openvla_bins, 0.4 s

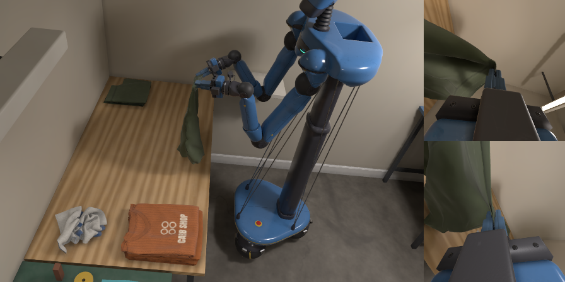R -73 -360 1981, -89 47 1, -44 -82 -37, 7. L -64 -263 1658, -95 -17 26, -6 -74 -67, 3. Base. Camera 1479, 10 -74 -66

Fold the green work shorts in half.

136 99 134 154 125 163 14 129 140 147 127 136 137 13 128 128 128
